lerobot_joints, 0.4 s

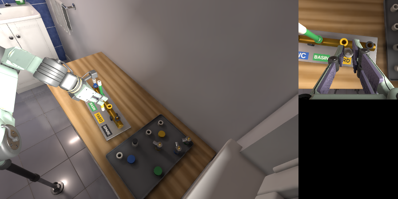R joints -76 98 54 142 86 95 -72, 594 24 174, 52 3 -85, 7 -100 1, 16. Torso joints 586. Base. Camera 460 -422 688, 46 47 -75, 78 -62 10
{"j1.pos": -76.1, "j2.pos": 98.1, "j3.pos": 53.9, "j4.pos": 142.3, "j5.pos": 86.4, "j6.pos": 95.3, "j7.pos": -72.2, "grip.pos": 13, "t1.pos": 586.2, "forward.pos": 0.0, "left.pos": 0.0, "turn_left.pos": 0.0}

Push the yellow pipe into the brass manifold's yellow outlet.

{"j1.pos": -77.6, "j2.pos": 97.7, "j3.pos": 54.0, "j4.pos": 141.8, "j5.pos": 87.0, "j6.pos": 95.7, "j7.pos": -70.8, "grip.pos": 0, "t1.pos": 586.2, "forward.pos": -0.2, "left.pos": 0.0, "turn_left.pos": 0.0}
